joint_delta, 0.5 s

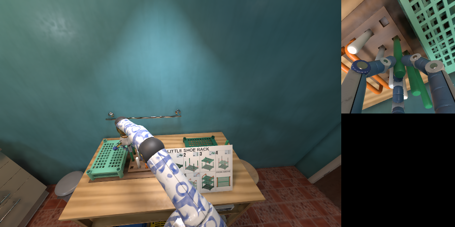R joints -37 62 -1 45 1 71 10, 577 389 161, 4 2 -100, 89 45 5, 12, tips 0 -12 145, 12 7 146, -13 8 146. Torso joints 583. Base. Camera 28 144 826, 83 -7 -56, -8 -100 0

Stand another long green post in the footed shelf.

R500478501461499560500501t500521487i472484479m528484479
